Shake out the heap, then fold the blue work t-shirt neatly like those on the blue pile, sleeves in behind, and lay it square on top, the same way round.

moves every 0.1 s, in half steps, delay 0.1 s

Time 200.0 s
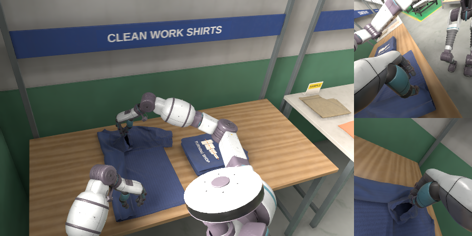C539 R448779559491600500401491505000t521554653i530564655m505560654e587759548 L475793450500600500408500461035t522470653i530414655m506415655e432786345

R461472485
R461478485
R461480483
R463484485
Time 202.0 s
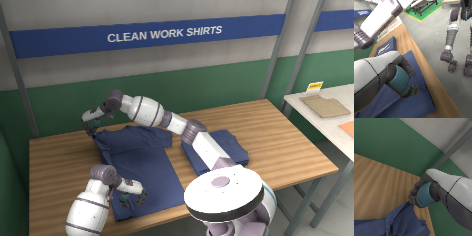C539 R407769542491600500400491500000t521553653i530564655m505560654e544755538 L475793450500600500408500461035t522470653i530414655m506415655e432786345

R479512490
R485508493e490498495
R492506497e496496498
hold
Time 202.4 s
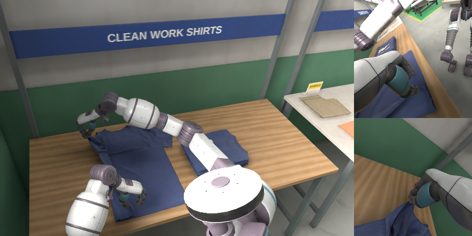C539 R402772540491600500400491499000t521553653i530564655m505560654e540755536 L475793450500600500408500461035t522470653i530414655m506415655e432786345

R500500498500498500500
hold
hold
hold
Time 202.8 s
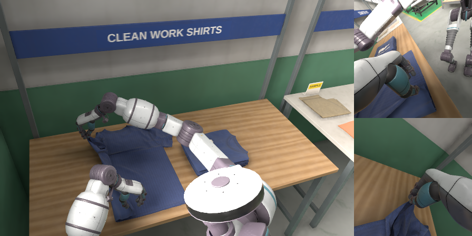C539 R401772539491600500400491498000t521553653i530564655m505560654e540755536 L475793450500600500408500461035t522470653i530414655m506415655e432786345

hold
R498492500500502500500
R494482498500504500500
R490476497500506500500
R490478495500506500500
R490480497500506500500
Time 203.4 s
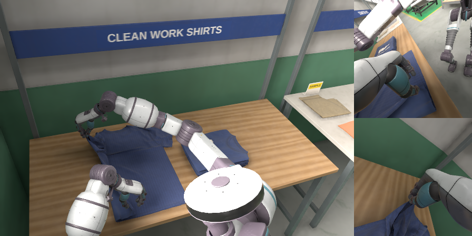C539 R400769539491600500400491500000t521553653i530564655m505560654e538753535 L475793450500600500408500461035t522470653i530414655m506415655e432786345

R490480497500506500500
R492480497
R494484496500504500500
hold
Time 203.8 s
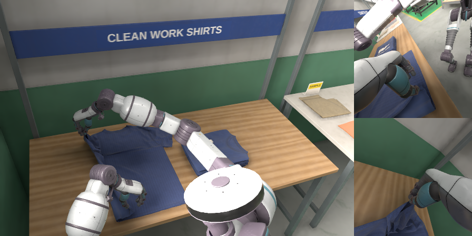C539 R398765538491600500400491504000t521553653i530564655m505560654e536751534 L475793450500600500408500461035t522470653i530414655m506415655e432786345

R498498500
hold
hold
hold
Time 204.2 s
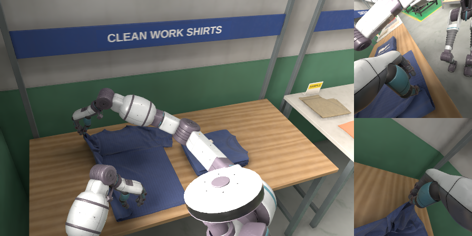C539 R398764538491600500401491506000t521553653i530564655m505560654e535750534 L475793450500600500408500461035t522470653i530414655m506415655e432786345

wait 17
Rm502491495
hold
hold
hold
hold
hold
hold
hold
R494506496
R485512493500502500500
R475522488500506500500
R469526486500508500500
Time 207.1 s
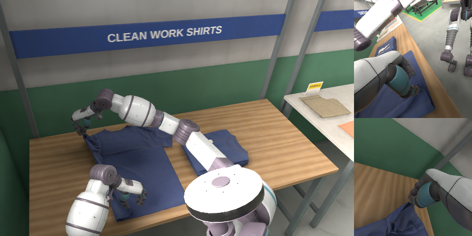C539 R397765538491600500401491506000t521553653i530564655m506560654e534751533 L475793450500600500408500461035t522470653i530414655m506415655e432786345

R467530485502506500500
R467530485502506500500
R469532486502506500500e479504486
R469532486500508500500
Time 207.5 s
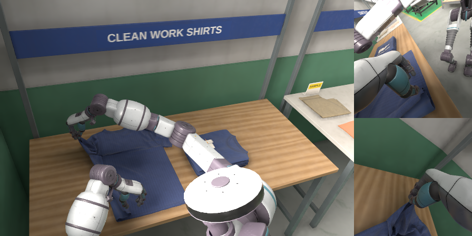C539 R390771535492600501401492511000t521553653i530564655m506560654e529753530 L475793450500600500408500461035t522470653i530414655m506415655e432786345

R471532488500508502500
R471534486500506502500
R473536488500506500500
R473536488500506500500
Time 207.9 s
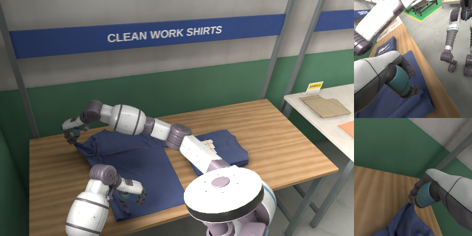C539 R384777532491600501402491516000t521553653i530564655m506560654e525754527 L475793450500600500408500461035t522470653i530414655m506415655e432786346

R473538488502506500500
R473540490502506498500
R475538488500506498500
R477540488500506500500
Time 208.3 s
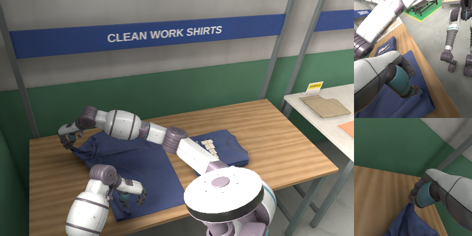C539 R378785530493600502402492520000t521553653i530564655m506560654e520757522 L475793450500600500408500461035t522470653i530414655m506415655e432786346

R479540492500506500500
R481542491500506500500e483508485
R483542493500506498500
R483542493500506498500
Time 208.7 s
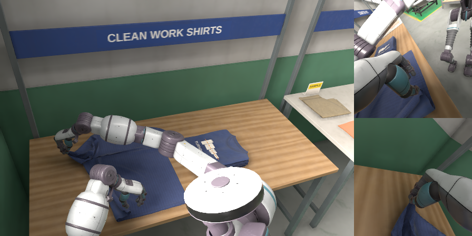C539 R374793528493600501403493524000t521553653i530564655m506560654e516759519 L475793450500600500408500461035t522470653i530414655m506415655e432786346

R487538493500506498500
R490534495502506500500
R494526496502504500500
R496518496500502500500
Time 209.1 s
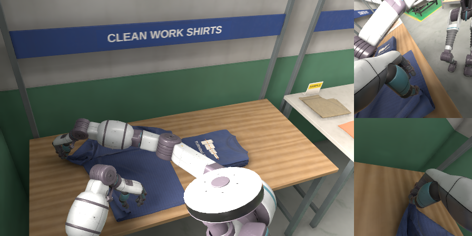C539 R371801527495600501404495528000t521553653i530564655m506560654e513762516 L475793450500600500408500461035t522470653i530414655m506415655e432786345

R498508498
hold
hold
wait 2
R496498502
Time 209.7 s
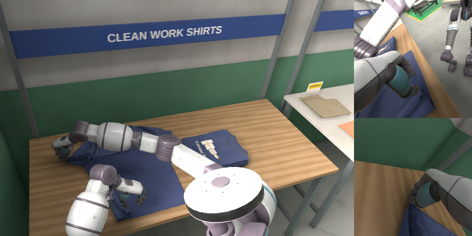C539 R370804527495600502404495529000t521553653i530564655m506560654e512763515 L475793450500600500408500461035t522470653i530414655m506415655e432786345

R491496507500502500500
R485494509500504500500
R483492511
R479494512500504500500
